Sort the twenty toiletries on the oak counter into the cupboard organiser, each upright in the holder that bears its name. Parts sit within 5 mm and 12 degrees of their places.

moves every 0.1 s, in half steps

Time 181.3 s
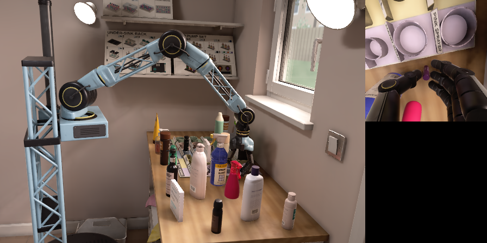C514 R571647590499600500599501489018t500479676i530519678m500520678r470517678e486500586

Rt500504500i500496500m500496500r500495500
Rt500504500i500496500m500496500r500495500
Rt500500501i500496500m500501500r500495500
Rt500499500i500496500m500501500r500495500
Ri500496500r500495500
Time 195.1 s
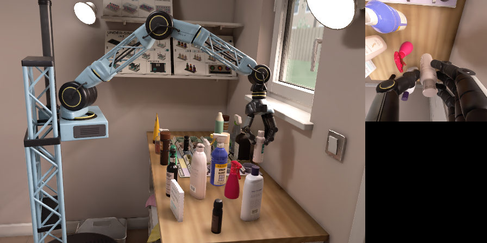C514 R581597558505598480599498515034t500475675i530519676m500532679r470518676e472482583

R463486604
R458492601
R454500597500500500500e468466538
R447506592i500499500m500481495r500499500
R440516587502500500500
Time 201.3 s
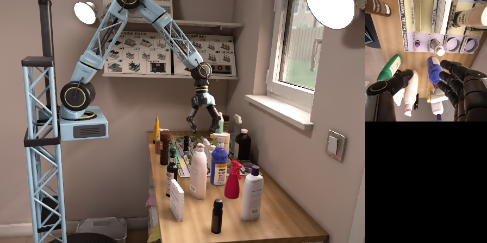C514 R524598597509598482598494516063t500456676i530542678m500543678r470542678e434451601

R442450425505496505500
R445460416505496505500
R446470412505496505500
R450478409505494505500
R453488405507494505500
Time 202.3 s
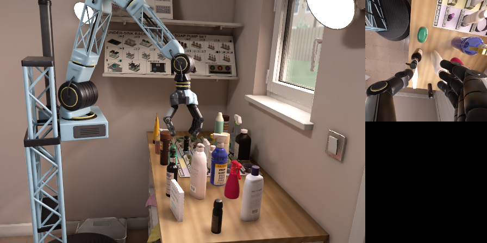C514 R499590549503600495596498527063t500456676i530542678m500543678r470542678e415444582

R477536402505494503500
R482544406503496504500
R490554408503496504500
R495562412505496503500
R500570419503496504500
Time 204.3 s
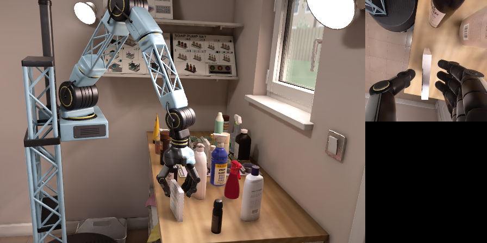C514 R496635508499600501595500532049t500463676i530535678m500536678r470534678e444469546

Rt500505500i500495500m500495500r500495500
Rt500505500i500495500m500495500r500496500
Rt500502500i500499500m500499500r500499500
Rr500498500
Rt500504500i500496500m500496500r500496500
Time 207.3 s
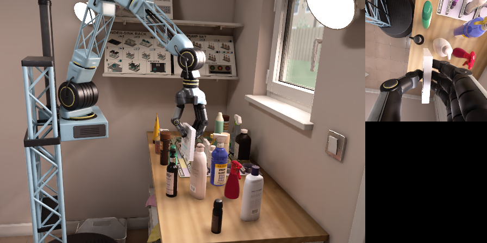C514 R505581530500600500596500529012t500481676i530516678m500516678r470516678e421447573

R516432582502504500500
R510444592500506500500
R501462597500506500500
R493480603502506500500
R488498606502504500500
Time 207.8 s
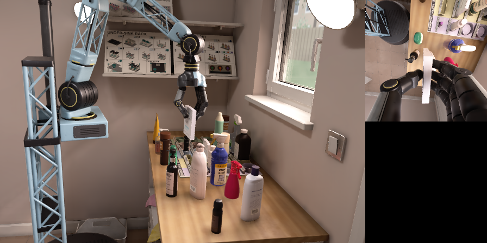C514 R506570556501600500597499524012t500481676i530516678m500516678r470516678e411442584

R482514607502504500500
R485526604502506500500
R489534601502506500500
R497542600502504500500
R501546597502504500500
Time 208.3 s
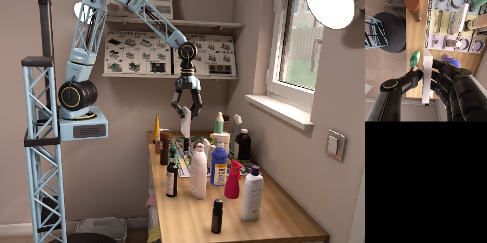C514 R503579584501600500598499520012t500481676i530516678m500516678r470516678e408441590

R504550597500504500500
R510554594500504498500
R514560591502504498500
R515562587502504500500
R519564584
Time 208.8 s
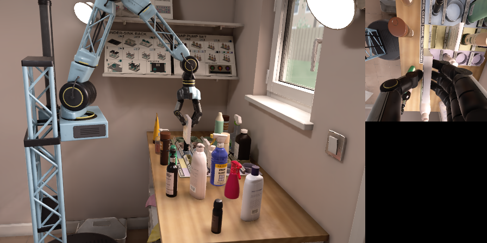C514 R506594608501600500599499516012t500481676i530516678m500516678r470516678e421445595

R521566584502502498500e566528519
R520570582
R519574576
R516578570
R514578558
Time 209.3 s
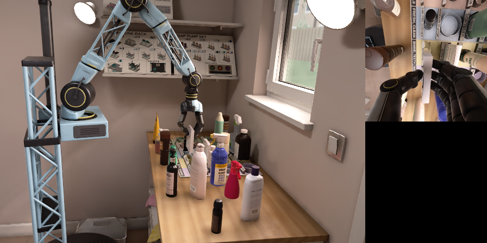C514 R511615629501600500599499515012t500481676i530516678m500516678r470516678e440454603

R508564535
R504544513
R500522502t500509497i500493497
hold
hold
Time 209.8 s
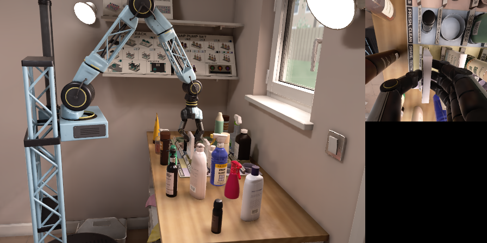C514 R512623632502600500599498515012t500481676i530516678m500516678r470516678e448460608

hold
R500510498
R500518498502500498500
R500524498
R500524500
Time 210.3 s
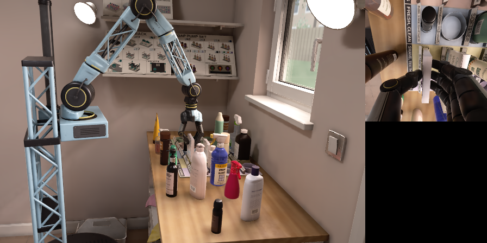C514 R512627632503600501599497515012t500481676i530516678m500516678r470516678e450461608

R500528500
R500530500
R500526500i500495499
R500520500
R500514500
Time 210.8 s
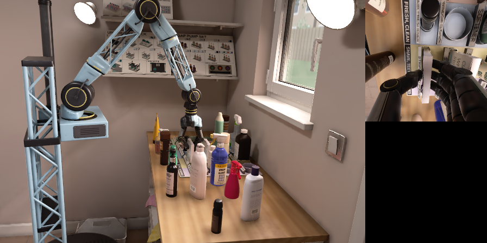C514 R512634632503600501599497515012t500481676i530516678m500516678r470516678e455465609

R500508500
hold
hold
Rt500505498i500497499m500498499r500497499
R498502500t500500501i500499500m500499500r500499500
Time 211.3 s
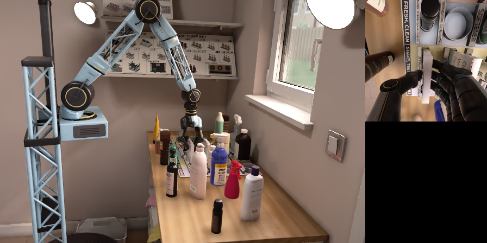C514 R512634632503600501599496515012t500481676i530516678m500517678r470516678e455465610

Rt500499500i500501500m500501500r500501500
Rm500501500
Rt500499499i500501500m500502500r500501500
Ri500502500r500502500
Rt500495500i500506500m500505500r500506500
Rt500491500i500509500m500508500r500509500
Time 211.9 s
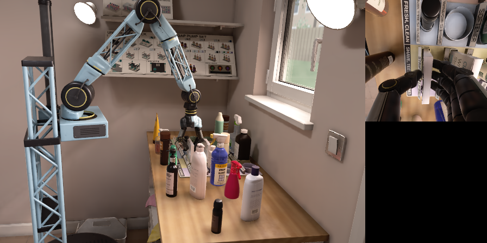C514 R512634632503600501599497515018t500478676i530519678m500519678r470519678e455465610

Rt500489500i500511500m500511500r500511500
R500494498t500488500i500511500m500512500r500511500
R500476498t500488500i500511500m500512500r500511500
R498454498t500488500i500511500m500512500r500511500
R495436493t500492500m500508500
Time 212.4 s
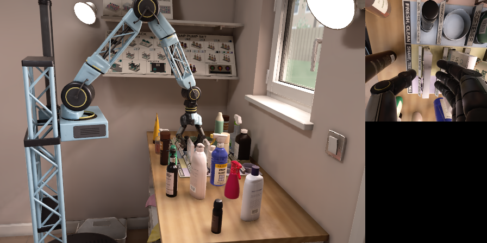C514 R512629632503600501599496515051t500462676i530535679m500536678r470535679e451462609

R493426485
R494416466
R493410448
R492414432
R490424420502502502500
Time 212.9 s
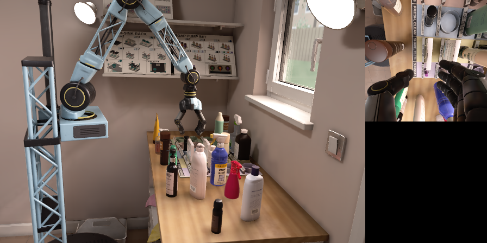C514 R510607621504600501599496515059t500458676i530540678m500540678r470540679e433451600

R487436411511504504500e441472462
R479444404519504507500e450478468
R474454399526506510500e461484472
R472462397530506509500e475492474
R470472396530506507500e488498466
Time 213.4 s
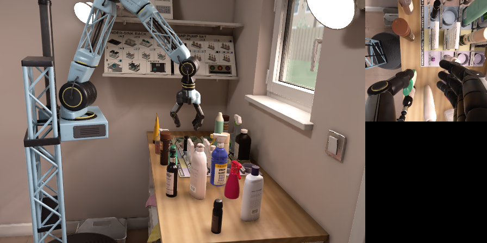C514 R504592596499598520599499510059t500458676i530540678m500540678r470540679e420445591

R466480396528506507500
R464492397519504505500
R462506397511502504500
R460530407
R464552421
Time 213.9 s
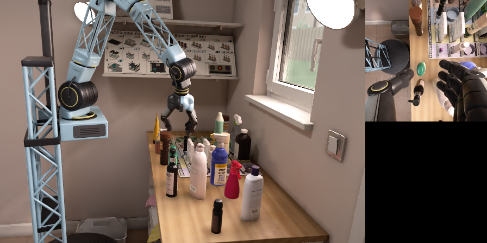C514 R494592570497594535600500507059t500458676i530540678m500540678r470540679e421446580

R475558449
R486548478
R493528497
R498510502
hold
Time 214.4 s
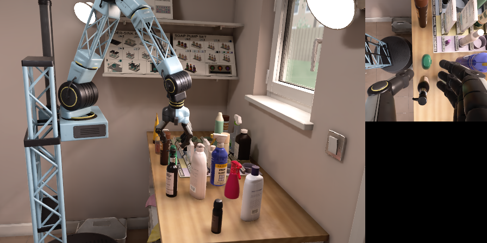C514 R490602563497594535600501507059t500458676i530540678m500540678r470540679e427449575

R500500500
hold
hold
R498532513500504500500t500501500i500498500m500499500r500498500
R498566523500508500500i500499500r500499500
R499590531500506500500t500504499i500497499m500498499r500497499
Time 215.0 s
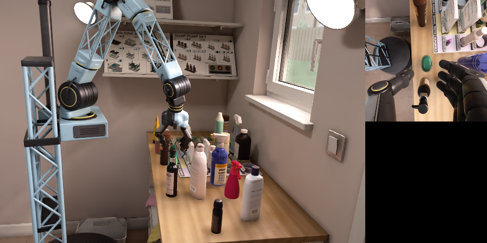C514 R490609565497594535600501504058t500458676i530539679m500540678r470539679e431451574

R500590533500504498500t500501500m500499500
R497574529t500501500i500499500r500499500
R497550521t500504500i500498500m500498500r500498500
R500524510t500501500i500499500m500499500r500499500
Rt500501500
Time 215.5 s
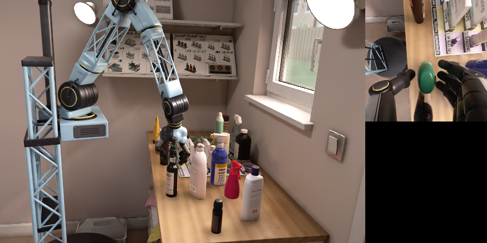C514 R490626572498594535600501503053t500461676i530537678m500538678r470537678e442458570

Rm500499500
hold
Rt500501500i500499500r500499500
Rt500505500i500495500m500496500r500495500
Rm500495500
Rt500505500i500495500r500495500
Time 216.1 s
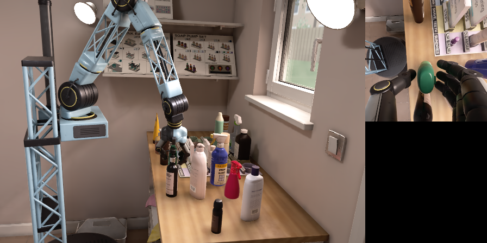C514 R490626571499594535600500503047t500464676i530533678m500535678r470533678e442458570

Rt500505500i500496500m500495500r500496500
Rt500505500i500496500m500496500r500496500
Rt500504500i500496500m500496500r500496500
Rt500504500i500496500m500496500r500496500
Rt500499500i500496500m500496500r500496500
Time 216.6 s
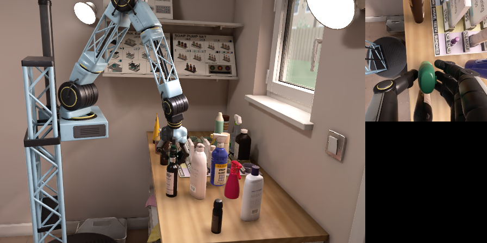C514 R490626571499594535600500503036t500470676i530527678m500529678r470527678e442458570

Ri500496500m500496500r500496500
Ri500496500m500501500r500496500
Ri500496500r500496500
Ri500496500r500496500
Ri500496500r500496500
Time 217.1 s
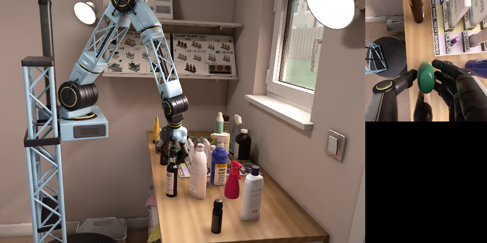C514 R490626571499594535600500503037t500468676i530521678m500529678r470522678e442458570

Ri500496500r500501500
Ri500496500r500501500
Ri500496500
Ri500496500
Rt500503500i500499500m500498500r500498500
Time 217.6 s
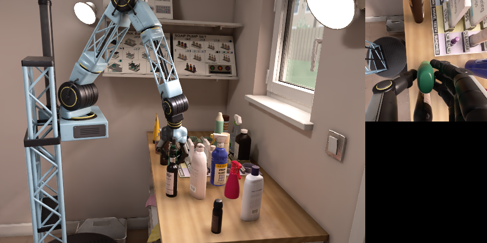C514 R490626572499594535600500503038t500468676i530517678m500529678r470522678e442458570

Rt500509498i500497499m500495499r500495499
Rt500511497i500497498
Rt500511497i500495498m500496499r500495498
R500496500t500512497i500494498m500495499r500494498
R499472504t500514495i500493497m500494498r500492497
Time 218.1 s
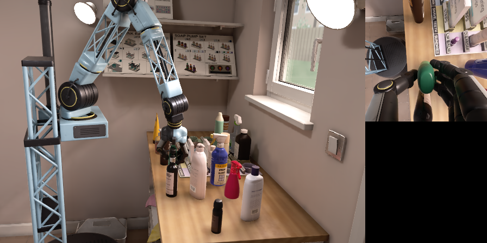C514 R490625571499594535600500503033t500471675i530517678m500527678r470521678e442458570

R502444514t500514495i500492497m500493498
R507426539t500516494i500491496m500492497r500490496
R512422567t500514495i500492497m500493498r500492497
R516428582t500516495i500491497m500492498r500491497
R517434588t500518493i500490496m500491497r500490496
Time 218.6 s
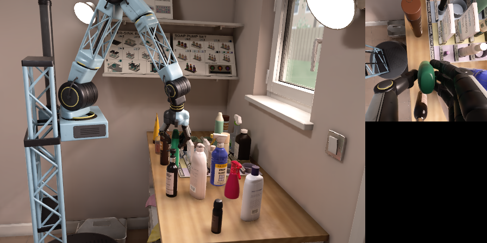C514 R492608584499594534600500503032t500471675i530516678m500526677r470521678e428449582

R518440592t500519493r500489496
R518444594t500520493i500488496m500489497r500488496
R517448599502498500500
R517452599
R519460600502496500500
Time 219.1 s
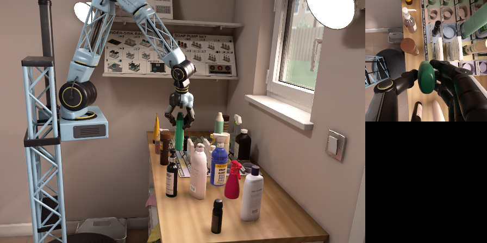C514 R497594610499594534600500503031t500472675i530516678m500526677r470521678e418444592

R520464602
R520468604502496500500
R518472606502496500500
R518480606500496500500
R519486608502496498500
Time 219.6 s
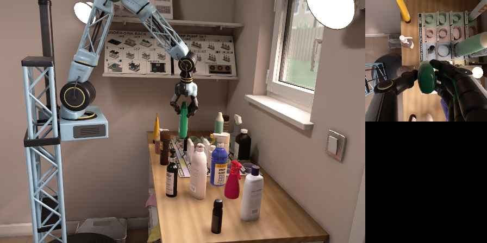C514 R502586638497594534600501507031t500472675i530516678m500526677r470521678e419444600

R519490608502496498500
R520494606502494498500
R523502608
R523508608502496500500
R522512606502496500500
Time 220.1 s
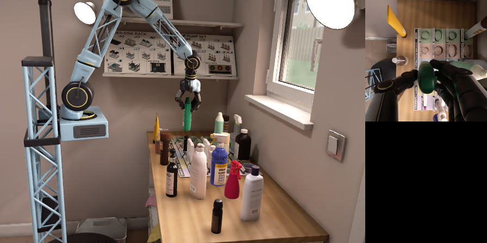C514 R508586668496594534599500511031t500472675i530516678m500526677r470521678e427448609

R524518605502496498500
R524524603
R524528603502498498500
R526532601502498498500
R527536599
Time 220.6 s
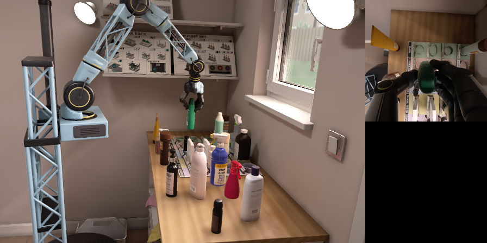C514 R514593696496594533599500514031t500472675i530516678m500526677r470521678e440458623

R527542597
R524546593
R523554585
R521560574
R514554546
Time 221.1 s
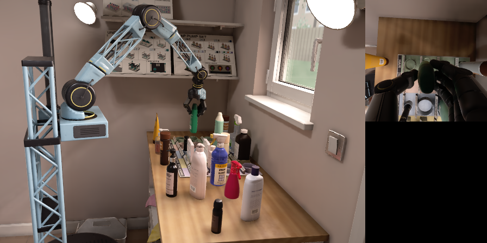C514 R521607720495594533599500515031t500472675i530516678m500526677r470521678e452472639

R507538519
R502518502
R502506498
hold
hold
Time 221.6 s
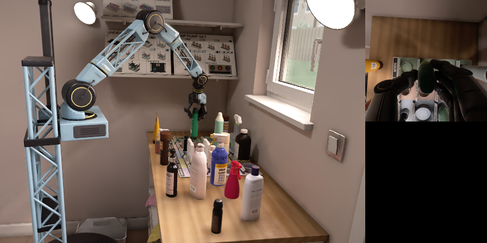C514 R522613723496594534599499514031t500472675i530516678m500526677r470521678e455475641

hold
hold
R500502498500504500500
R500506498502508500500
R500510498502510500500
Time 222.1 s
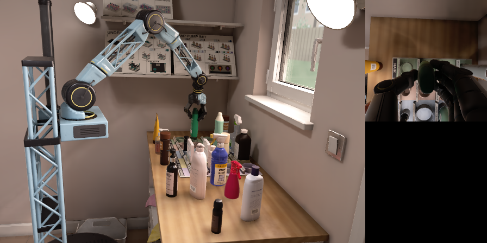C514 R522614723497594535599499511031t500472675i530516678m500526677r470521678e455475641

R500510498502510500500
R500514498
R500518498500502500500
R500524498
R498526500
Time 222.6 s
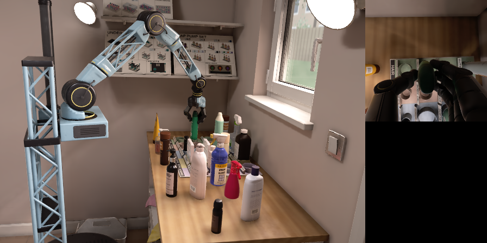C514 R522619723499594535600499507031t500472675i530516678m500526677r470521678e456477642

R498524500
R500520500
R500512498
R500504498
hold
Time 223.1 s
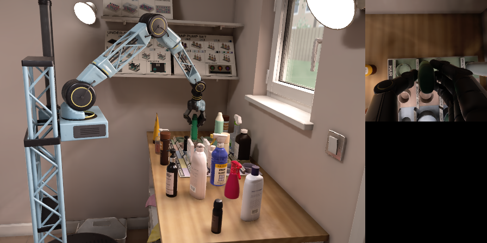C514 R521624723499594535600499507031t500472675i530516678m500526677r470521678e458479643

R500502500
hold
hold
Rt500515495i500490496m500492498r500491497
Rt500505499i500497499m500497499r500497499
R500500500t500499500i500501500m500501500r500501500
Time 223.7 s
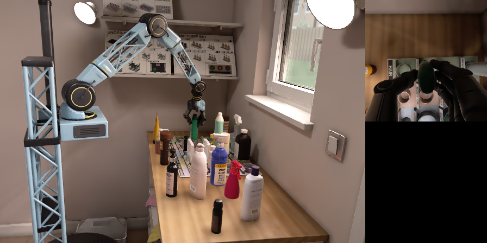C514 R521624723499594535600499507032t500471675i530516678m500526678r470521678e458480643

hold
Ri500501500m500501500r500501500
R500500498t500499500i500501500m500501500r500501500
Rt500497500i500503500m500503500r500503500
Rt500493500i500509500m500507500r500510500
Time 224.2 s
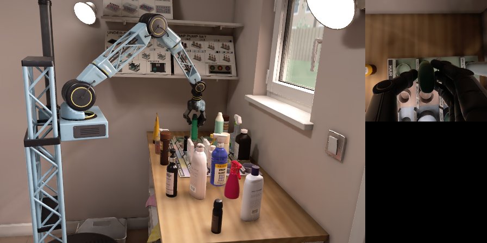C514 R521624723499594535600499507037t500469675i530519678m500529678r470523678e458479643

Rt500489500i500514499m500510500r500513500
R500496498t500488500i500520499m500512500r500514500
R501478492t500487500i500518500m500512500r500513500
R499456482t500487500i500516500m500512500r500512500
R498436474t500487500i500513500m500512500r500512500
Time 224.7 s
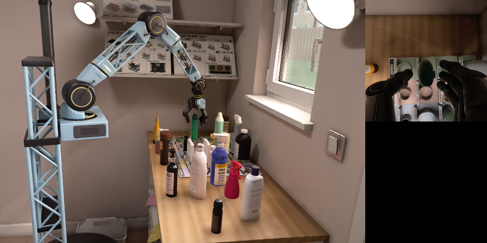C514 R521619721499594535600498507068t500453676i530542678m500544678r470542678e456476641

R495428470498498500500t500487500i500512500m500512500r500512500
R489422461496490501500t500489500i500511500m500511500r500511500
R477420449492480499500t500493500m500506500
R459428436488474500500t500497500m500502500
R444442433486470500500t500501500
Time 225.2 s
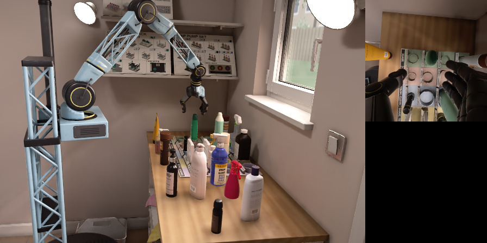C514 R516599709496595530598498519094t500440676i530556678m500557678r470556678e445463632

R432464433486468498500m500499500
R425480432485466496500
R420492435483464497500
R418502439483464497500
R417512441485464496500
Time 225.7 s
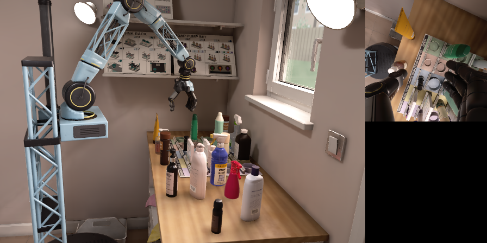C514 R496594691493598516588498548092t500441676i530556678m500557678r470556678e430453624

R415520442485464494500
R417530441485466493500
R421540443486466492500
R428556445489470494500
R439564452491474493500
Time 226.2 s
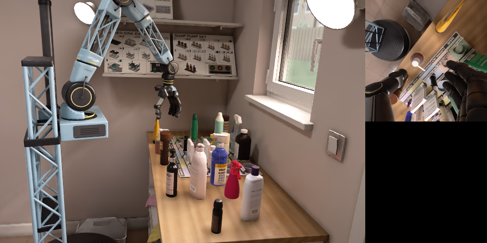C514 R475603675497600504568500573092t500441676i530556678m500557678r470556678e420448621

R460560468493480495500
R479546483495488497500
R493526493
R498508498498498500500
R500500500
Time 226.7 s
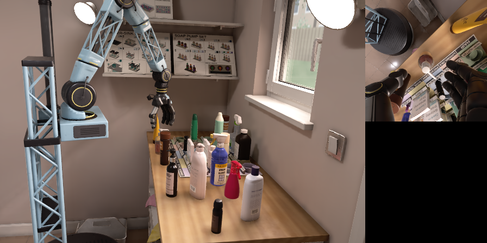C514 R469614670499600500560501580092t500441676i530556678m500557678r470556678e422449625

hold
hold
hold
R500524500t500501500i500498500m500498500r500498500
R502552500i500499500m500499500r500499500
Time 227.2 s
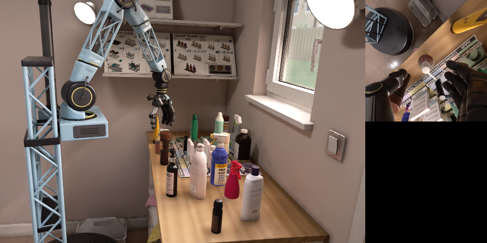C514 R469615670499600500560501580092t500441676i530556678m500556678r470556678e423450626

R502576500t500506500i500496500m500497500r500497500
R500584498t500501500i500498500m500498500r500499500
R498582498t500501500m500499500
R500574498502498498500t500507500i500496500m500496500r500495500
R500554500t500501500i500499500m500498500r500499500
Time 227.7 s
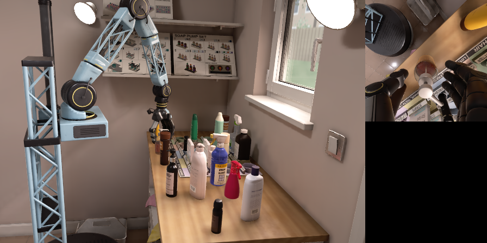C514 R469637670499600499560501580086t500444676i530553678m500554678r470553678e438461637

R498534500t500504500i500497500m500497500r500498500
R500516498t500498500i500501500m500501500r500501500
R500506498500500500500m500501500
Rm500501500
Rt500499500
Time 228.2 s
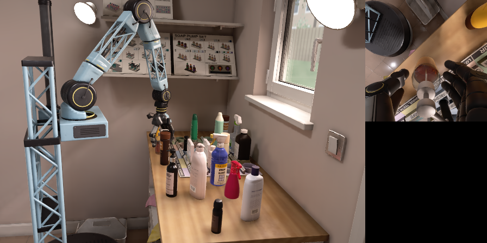C514 R469641670499600500560501580084t500445676i530552678m500553678r470552678e441464640

Rt500502500i500498500m500498500r500498500
Rt500506500i500494500m500495500r500495500
Rt500509500i500491500m500491500r500491500
Rt500511500i500489500m500489500r500489500
Rt500512500i500489500m500488500r500488500
Rt500512500i500488500m500488500r500488500
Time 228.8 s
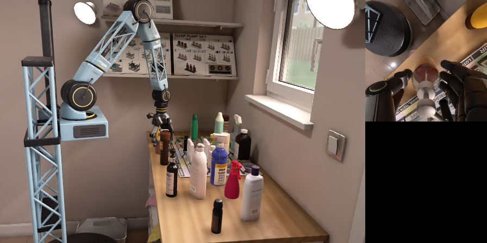C514 R469641670499600500560501580062t500456676i530541678m500541678r470541678e441464640

Rt500512500i500488500m500488500r500488500
Rt500499500i500489500m500501500r500488500
Rt500504499i500501500m500497499r500500499
Rt500513497i500499499m500492498r500499499
R500500500t500522494i500496498m500487497r500496498
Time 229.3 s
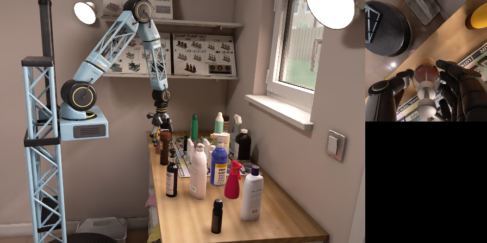C514 R469641670499600500560501580057t500460676i530532678m500540678r470531677e441464640

Rt500523494i500493498m500486497r500493498
Rt500523494i500491498m500481497r500492498
Rt500522494m500480496
R500494500
R502470498
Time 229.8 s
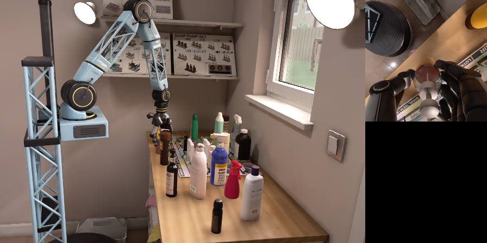C514 R469641670499600500560501580056t500463675i530530677m500541678r470528677e440464640

R507444495
R526422483500502500500
R544414470500504500500
R556414462500504500500
R562420457500506500500
